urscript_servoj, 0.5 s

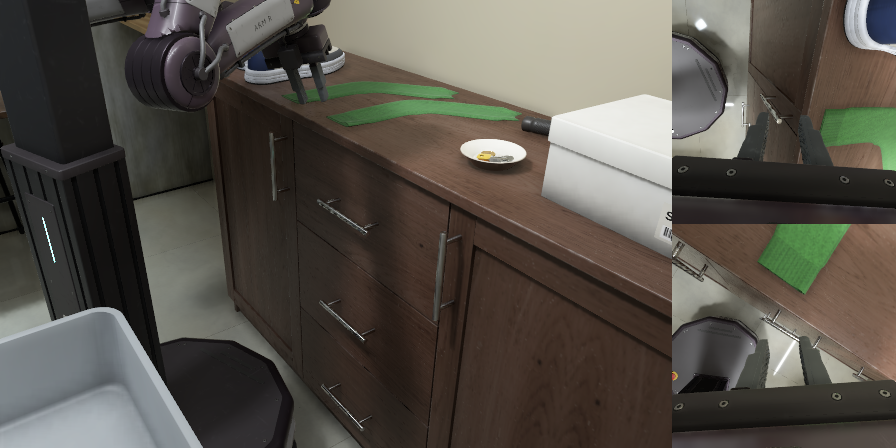R joints -35 5 4 144 -79 -90 60, 275 -195 941, 32 -10 -94, 29 -94 20, 31. L joints -7 28 -49 132 39 -90 88, 344 78 942, 33 -10 -94, 90 -28 34, 31. Torso joints 824. Base. Camera -570 -852 1256, 71 51 -48, 58 -81 0
servoj([-0.6099, 0.0835, 0.0680, 2.5096, -1.3740, -1.5721, 1.0536]) # right
rq_move(183) # right
servoj([-0.1200, 0.4818, -0.8503, 2.3081, 0.6887, -1.5784, 1.5397]) # left
rq_move(183) # left
set_torso([0.824])
set_base([0.000, 0.000, 0.0000])

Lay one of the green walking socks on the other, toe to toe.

servoj([-0.6058, 0.0808, 0.0550, 2.5084, -1.3723, -1.5865, 1.0561]) # right
servoj([-0.1351, 0.4766, -0.8344, 2.3114, 0.6928, -1.5742, 1.5208]) # left
set_base([-0.003, -0.079, 0.0163])
